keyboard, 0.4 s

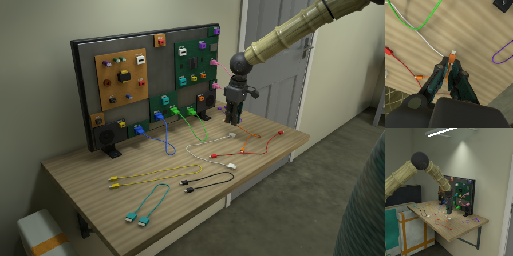R 169 508 1092, -6 100 5, 58 -1 82, 12. Camera 589, 1 45 89, 100 -1 0

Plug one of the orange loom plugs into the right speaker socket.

> a41 r29 w58 i1 e9 j1 x12
